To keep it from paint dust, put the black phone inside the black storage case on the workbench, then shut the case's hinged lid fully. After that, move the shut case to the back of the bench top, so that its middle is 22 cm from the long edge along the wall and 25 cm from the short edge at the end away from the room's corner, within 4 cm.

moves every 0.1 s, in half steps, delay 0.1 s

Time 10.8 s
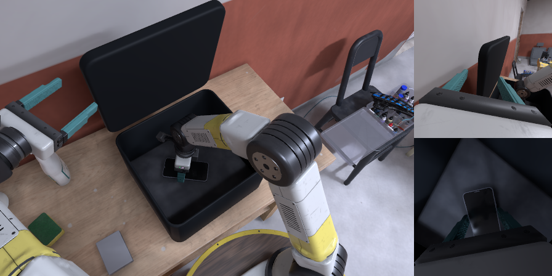C559 R486739360491600501511500599077e539612312 L433625352543521588583529452082e475603241

hold
hold
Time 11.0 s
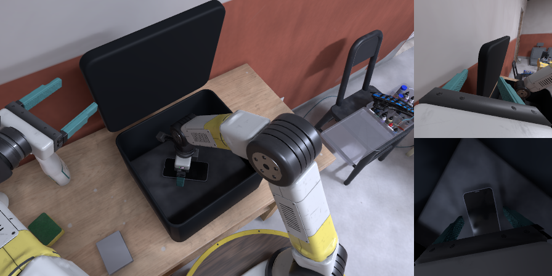C559 R486739360491600501511500599110e539612312 L433625352543521588583529452082e475603241

hold
R504472498500502500500
R504444498499504502500
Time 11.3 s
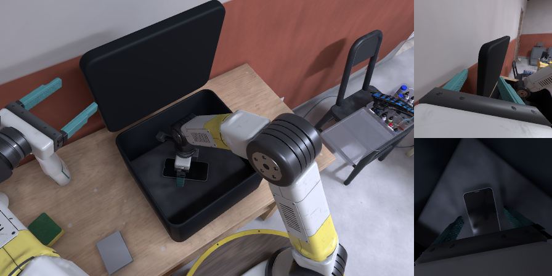C559 R486739360491600501511500599110e539612312 L433625352543521588583529452082e475603241

R504418498497508505500
R504404498494514508500
